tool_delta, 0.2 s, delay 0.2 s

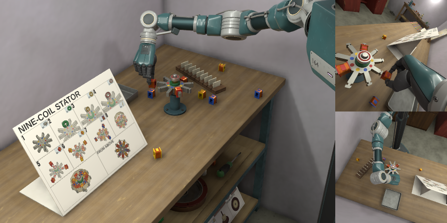R -75 934 1626, 4 100 -1, -24 0 -97, 9, tips 16 30 124, 16 63 125, 7 45 63, -10 43 56, -22 41 51. Base. Camera 1858, -1 55 83, 100 1 0

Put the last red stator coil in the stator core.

R503499500500499499491t501513496i502488496r500500500l500500500 B500500500
